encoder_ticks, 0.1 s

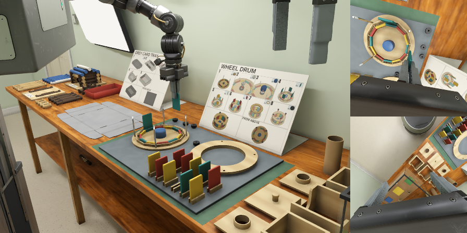R joints 124 32 -123 99 -72 26 153, 539 -284 472, 0 0 -100, 0 100 0, 110. L joints 78 66 -110 93 -59 -6 58, 426 515 174, 0 0 -100, 85 53 0, 5. Torso joints 903. Base. Camera 319 -732 552, 7 93 -35, 99 -10 -6
3459,2413,647,3179,1230,2341,3790,110,2936,2802,797,3108,1373,1976,2708,5,903,0,0,2048

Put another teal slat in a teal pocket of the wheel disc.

3458,2412,647,3178,1230,2341,3790,110,2882,2777,792,3058,1429,1975,2685,0,903,0,0,2048
